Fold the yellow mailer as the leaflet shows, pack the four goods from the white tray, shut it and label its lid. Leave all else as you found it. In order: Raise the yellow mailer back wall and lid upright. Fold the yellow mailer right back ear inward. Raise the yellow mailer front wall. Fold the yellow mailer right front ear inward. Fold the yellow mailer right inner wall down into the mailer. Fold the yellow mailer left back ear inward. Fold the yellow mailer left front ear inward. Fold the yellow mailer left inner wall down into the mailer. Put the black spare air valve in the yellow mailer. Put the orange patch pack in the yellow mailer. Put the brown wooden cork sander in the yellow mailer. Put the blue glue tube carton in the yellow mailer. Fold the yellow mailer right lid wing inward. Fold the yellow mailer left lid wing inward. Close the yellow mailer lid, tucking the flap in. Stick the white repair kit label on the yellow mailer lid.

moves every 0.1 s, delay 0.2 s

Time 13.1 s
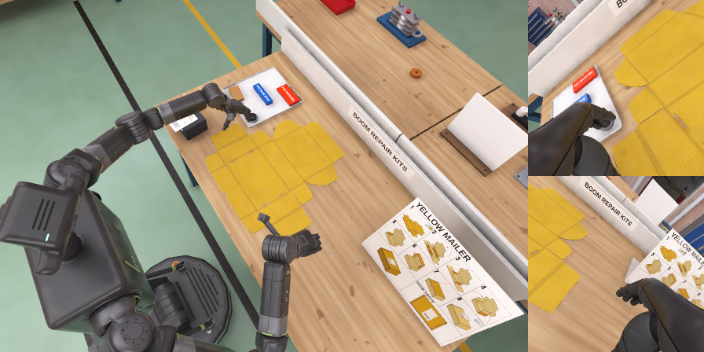C562 R533764328493600495584509553096t515488623i521606624m504606625r487607622l472604602e505736245 L476790466488599493417486446096t515512623i521394624m504394625r487393622l472396602e393736419

R513542552500499501500 L500509501
R513542551500499501500 L500509500
R513542551500500501500 L500509499
R512539547500500501500e487499557 L500509500
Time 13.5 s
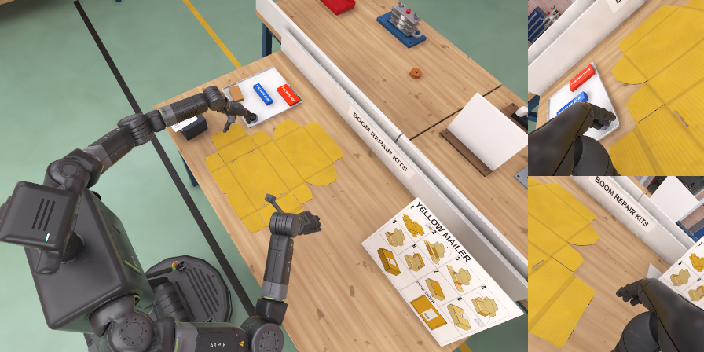C562 R538781349490599493584512554096t515488623i521606624m504606625r487607622l472604602e502740266 L476795467488599492417486446096t515512623i521394624m504394625r487393622l472396602e394738418

R512536545500500501500e486491559 L500509500
R509524529 L500505499
R505510512 L500501498
hold
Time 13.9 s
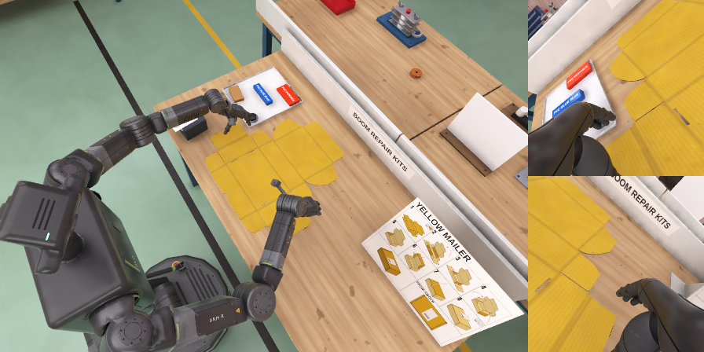C562 R541796368488599491583515554096t515488623i521606624m504606625r487607622l472604602e497738287 L477799467488599492417486446096t515512623i521394624m504394625r487393622l472396602e396739417

hold
hold
hold
hold
